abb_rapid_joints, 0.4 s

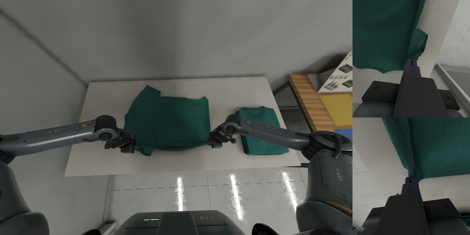R joints 60 50 -99 107 -63 -22 53, 332 -236 70, -7 5 -100, 100 -1 -7, 4. L joints 80 55 -112 125 -66 -19 66, 314 236 157, -4 -5 -100, -100 0 4, 3. Torso joints 558. Base. Camera 216 -2 865, 36 -1 -93, -3 -100 0
T_ROB_R: MoveAbsJ [60.0,50.2,-99.4,107.4,-63.3,-22.5,52.9], vmax, fine, tool0;
T_ROB_R: g_MoveTo 3.6;
T_ROB_L: MoveAbsJ [79.7,54.6,-111.9,124.6,-65.5,-18.6,65.9], vmax, fine, tool0;
T_ROB_L: g_MoveTo 2.7;
Set_torso [558.0];
Set_base [0.0,0.0,0.0];

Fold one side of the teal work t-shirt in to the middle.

T_ROB_R: MoveAbsJ [62.2,47.5,-99.7,101.6,-64.2,-18.0,51.5], vmax, fine, tool0;
T_ROB_R: g_MoveTo 3.2;
T_ROB_L: MoveAbsJ [82.0,47.0,-109.5,107.8,-66.0,-9.0,58.2], vmax, fine, tool0;
T_ROB_L: g_MoveTo 3.0;
Set_torso [559.1];
Set_base [0.1,-0.1,0.0];
